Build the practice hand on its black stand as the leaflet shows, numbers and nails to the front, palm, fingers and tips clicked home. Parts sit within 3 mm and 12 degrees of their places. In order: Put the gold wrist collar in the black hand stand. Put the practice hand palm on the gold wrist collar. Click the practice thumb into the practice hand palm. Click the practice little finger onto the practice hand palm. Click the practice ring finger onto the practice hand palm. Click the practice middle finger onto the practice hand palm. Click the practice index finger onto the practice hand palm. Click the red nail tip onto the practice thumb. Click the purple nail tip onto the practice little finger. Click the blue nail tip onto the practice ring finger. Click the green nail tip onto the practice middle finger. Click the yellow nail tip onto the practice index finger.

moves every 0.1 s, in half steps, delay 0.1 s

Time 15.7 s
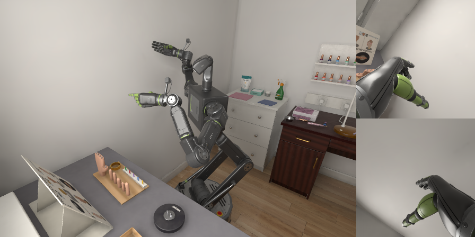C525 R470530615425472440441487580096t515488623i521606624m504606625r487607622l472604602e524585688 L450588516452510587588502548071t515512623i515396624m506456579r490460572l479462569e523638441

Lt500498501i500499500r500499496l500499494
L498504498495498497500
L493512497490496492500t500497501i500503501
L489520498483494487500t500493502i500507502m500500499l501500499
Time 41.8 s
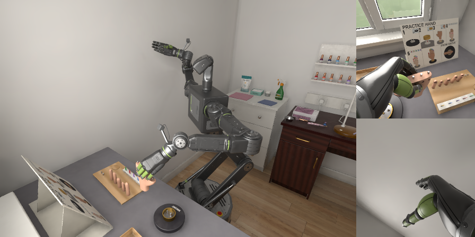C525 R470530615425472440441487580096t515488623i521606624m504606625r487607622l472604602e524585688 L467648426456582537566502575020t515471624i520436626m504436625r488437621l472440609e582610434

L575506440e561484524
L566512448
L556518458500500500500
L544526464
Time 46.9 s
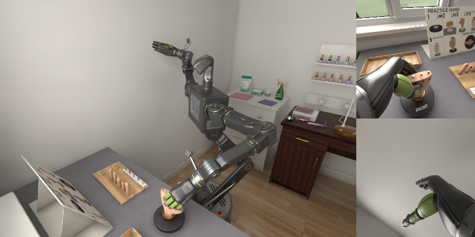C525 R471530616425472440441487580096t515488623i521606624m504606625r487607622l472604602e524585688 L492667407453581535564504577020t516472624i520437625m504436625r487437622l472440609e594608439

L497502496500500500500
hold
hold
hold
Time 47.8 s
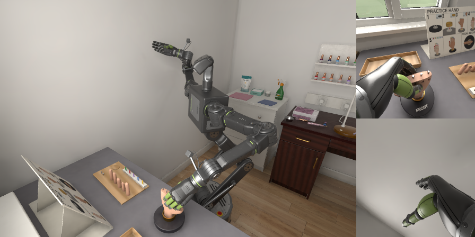C525 R470530615425472440441487580096t515488623i521606624m504606625r487607622l472604602e524585688 L491666407454581536565504576020t516472624i519437625m503436625r488437622l472440609e595608439

hold
hold
L498498500500500500500
hold
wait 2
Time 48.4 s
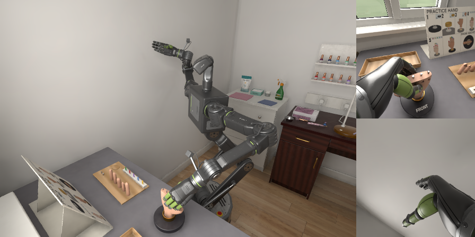C525 R470530615425472440441487580096t515488623i521606624m504606625r487607622l472604602e524585688 L491666407454581536565504576020t516472624i519437625m503436625r488437622l472440609e595608439

L498498500500500500500
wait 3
Lt503475491i501514495m501506498r500503499
Lt501492498i500504499m500502499r500501500
Lt500501500i500499500m500499500r500499500l500499500
Lt500503500i499497500m500497500r500497500l500496500
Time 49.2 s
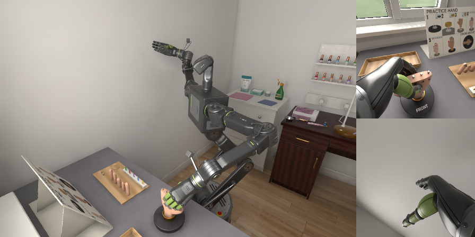C525 R470530615425472440441487580096t515488623i521606624m504606625r487607622l472604602e524585688 L492666407454581536565504576022t516473624i520436625m503436625r487437622l472440609e595608439

Lt500505500i499495500m500495500r500495500l500493500
Lt500507500i500492500m500492500r500490500l499486500
L498500502t499505500i501494500m500495500r500492500l500490500
Lt499502500i502497500r500495500l500492500
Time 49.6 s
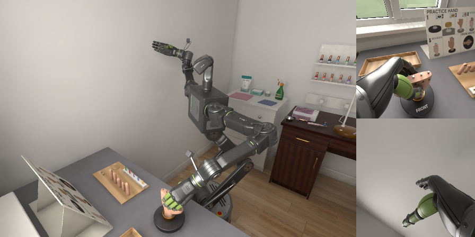C525 R470530615425472440441487580096t515488623i521606624m504606625r487607622l472604602e524585688 L492666407453581536565504576034t516479624i519429626m503429625r487430622l472430609e595608439

L498496500t500502500i501497500m501497500r500497500l501495500
L498478498500496498500t500501500i501498500
L497458496t500505500i500495500m500494500r500495500l500494500
L498438498
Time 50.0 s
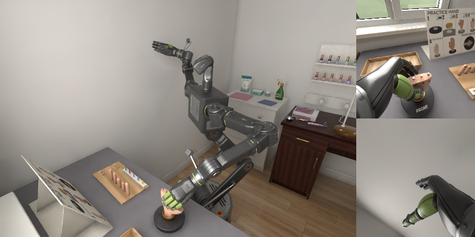C525 R470530615425472440441487580096t515488623i521606624m504606625r487607622l472604602e524585688 L491663407453581535564503577040t515481624i521426626m504426625r487425622l472423609e595607440

L498428500t500505500i500495500m500495500r500495500l500495500
L498438502
L498458502
L496478501
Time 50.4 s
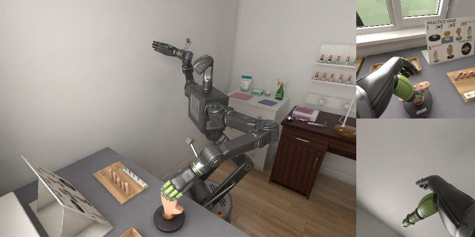C525 R470530615425472440441487580096t515488623i521606624m504606625r487607622l472604602e524585688 L492649407454582535564503577051t515486624i521421626m504420625r487420622l472418609e597605441

L496492501
hold
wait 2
Lt500503501i500495501m500506498r500502499
Lt500512501i498486501m500521488r501517493l501508500
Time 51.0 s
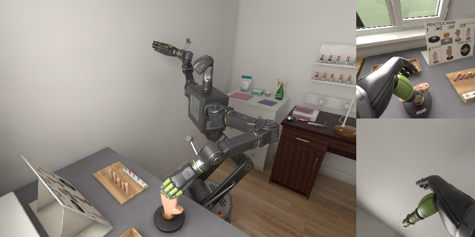C525 R470530615425472440441487580096t515488623i521606624m504606625r487607622l472604602e524585688 L491648406454581535564503577051t515486624i521420626m504420625r487420622l472418609e597605441

Lt500520500i496479499m501533469r501532477l504529491
Lt500522498i495480497m502528459r502537454l507542470
Lm502515467r503523453l505533455
Lm501505482l503515463
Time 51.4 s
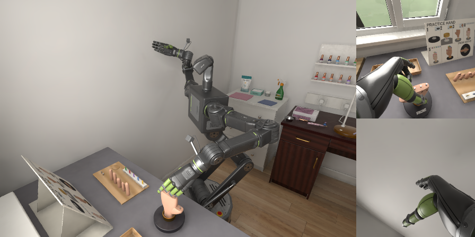C525 R470530615425472440441487580096t515488623i521606624m504606625r487607622l472604602e524585688 L491648406453581535564503577069t515509624i516396624m506455584r490460579l479460582e597605441

Lm500502493l500502479
Lm500500494r500499497
Ll500499497
Ll501500498
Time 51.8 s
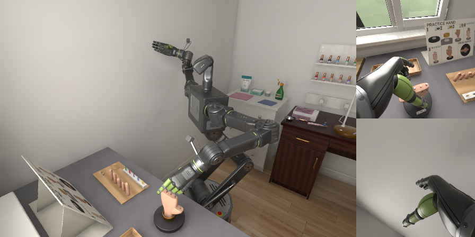C525 R470530615425472440441487580096t515488623i521606624m504606625r487607622l472604602e524585688 L491648406454581535564503577071t515512623i515395624m506456575r490460567l478462561e597605441

L494500503t500496501i499504501l500499499
L480504516496496503500l500500499
L464508527490492504500t500490501i500511501
L453510535487490504500t500492501i500509501
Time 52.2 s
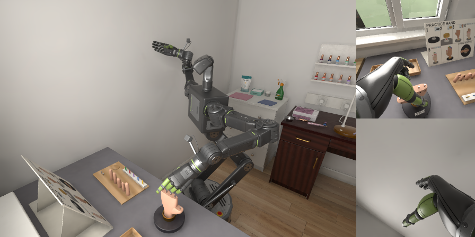C525 R470530615425472440441487580096t515488623i521606624m504606625r487607622l472604602e524585688 L489649408452581532562506578066t515509624i515398625m506456574r490459566l478461560e597604441

L448512541487490506500t500493500
L445514546487490506500t500488500i500511500
L443514546487490506500t500488500i500512500
L437514545485490509500t500494500i500505500r500500499
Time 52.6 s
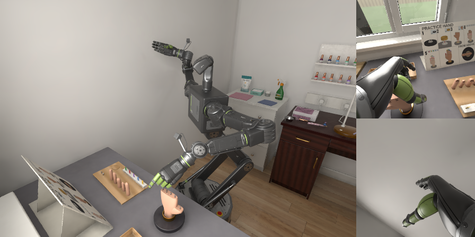C525 R470530615425472440441487580096t515488623i521606624m504606625r487607622l472604602e524585688 L476653418446582519556517581044t515494624i515414625m506456574r490459566l478461560e590605437

L430516551485490507500t500496500i500504500
L422518556486490500500t500489500i500507500
L417522561487494496500i500512500
L417524561490500490500t500489500i500512500
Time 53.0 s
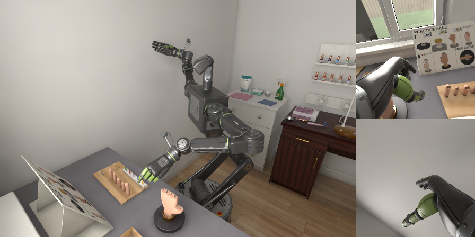C525 R470530615425472440441487580096t515488623i521606624m504606625r487607622l472604602e524585688 L460657430444583508551527582030t515484624i515422625m506456574r490459566l478461560e573615431

L417528561495504483500t500492500i500505500r500500501
L417528559498506478500t500498500i500505500e382538500
L417530559501510473500t500498500e382524508
L417530559503512471500t500498499i500504499
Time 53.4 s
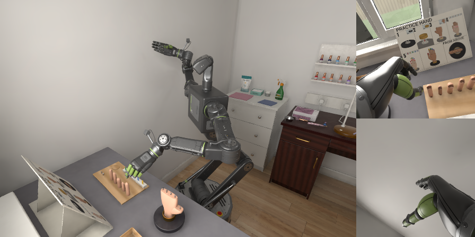C525 R470530615425472440441487580096t515488623i521606624m504606625r487607622l472604602e524584688 L442664442459591509558519579020t515478624i515429625m506456574r490460566l478461560e548624431

L422532556505512471500t501487497i502513497m500500498r500500498l501499498
L430532551503512473500t501495499i501505499m500501500r500500499l501500500
L449532535503508481500t501489498i501511498m500500498r500500497l500500498
L475530519t499506502i498493502m500500502r500500501l500500501
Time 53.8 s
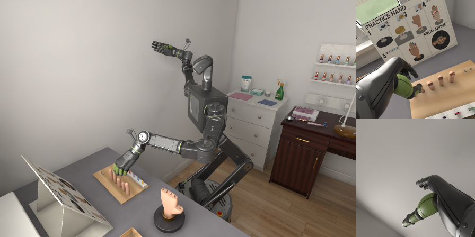C525 R469530615425472440441487580096t515488623i521606624m504606625r487607622l472604602e524585688 L428672453478596514567505574007t516470623i516438624m506457573r490460565l479461559e527627437

L493522505m500500501
L500510500i499491502
hold
L500500500
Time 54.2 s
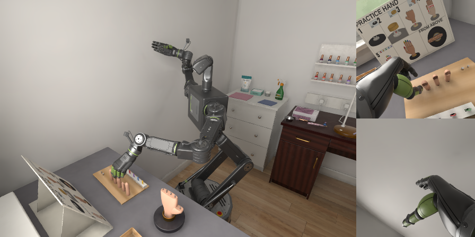C525 R470530615425472440441487580096t515488623i521606624m504606625r487607622l472604602e524585688 L427675454478597514567504574017t515475625i515431626m506457574r490460566l479461560e526628437

hold
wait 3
L502498500
L504498499
L504498499
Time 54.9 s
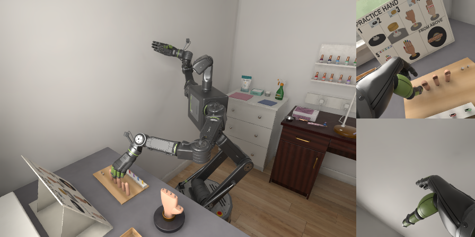C525 R470530615425472440441487580096t515488623i521606624m504606625r487607622l472604602e524585688 L427675454478596514567504574017t515476625i515431626m506457574r490459566l479461560e526628437

hold
hold
L493512507498502500500
L486528513498504500500t501499500i500501500
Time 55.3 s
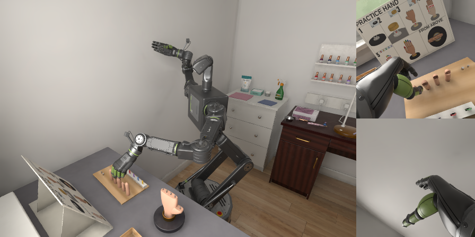C525 R470530615425472440441487580096t515488623i521606624m504606625r487607622l472604602e524585688 L426676454478597514567505574017t515476625i515431626m506457574r490459566l479461560e525629437

L488536512500504500500
L493534505
L496532503t500499500
L500526502
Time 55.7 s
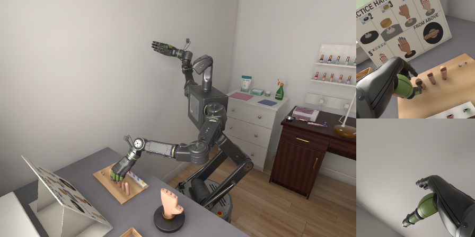C525 R470530615425472440441487580096t515488623i521606624m504606625r487607622l472604602e524585688 L424683456478597514569505572016t515475625i515432626m506457574r490459566l479461560e524631439

L502516500
hold
hold
Lt500495500i500506500
hold
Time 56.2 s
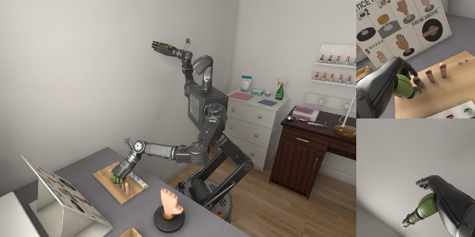C525 R470530615425472440441487580096t515488623i521606624m504606625r487607622l472604602e524585688 L424686456478597514569505573015t515474625i515432626m506457574r490459566l479461560e523633439

Lt500495500i500506500
Lt500495500i501507500
Lt500496499i500505499
Lt500491497i501510497m500500498r500500498l500500498
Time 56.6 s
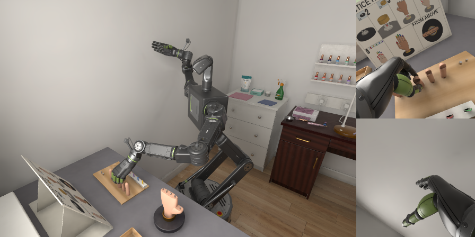C525 R470530615425472440441487580096t515488623i521606624m504606625r487607622l472604602e524585688 L424686456478597514569505573008t515470625i516438626m506457574r490459566l479461560e523633439

Lt501485495i502514494m500500497r500500497
Lt502483494i503515494l501500497
Lt502482495i503516495m500500497r500500497
Lt501488497i501510497m500500497r500500497l501499498
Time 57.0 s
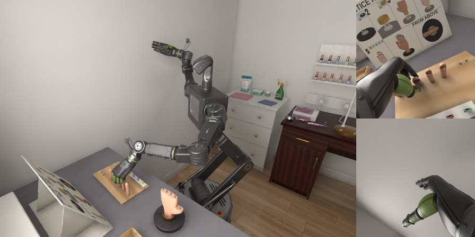C525 R470530615425472440441487580096t515488623i521606624m504606625r487607622l472604602e524585688 L424686456478597514569505573006t515469624i516439625m506457571r490460563l479461557e523633439

Lt501492498i501508498m500500497l500500498
Lm500500497r499500497l500500498
Lm500500497l500500498
L500494500m500500497r500500497l500499498
